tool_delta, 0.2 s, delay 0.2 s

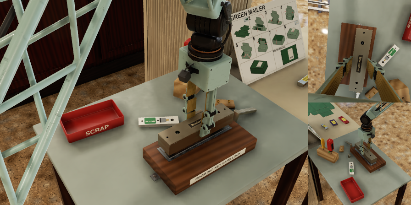R 130 665 726, 0 100 0, -56 0 83, 56. Base. Camera 778, 0 63 78, 100 0 0

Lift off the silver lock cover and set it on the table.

R536519438500500500493 B500500500
